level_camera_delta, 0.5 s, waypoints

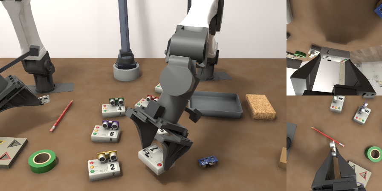R -291 395 667, 45 87 20, 54 -9 -84, 13. L 32 427 478, -46 82 -34, 61 1 -79, 69. Camera 480, 0 49 87, 100 0 0

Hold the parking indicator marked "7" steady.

R500500500500500500490 L394458632526442496490
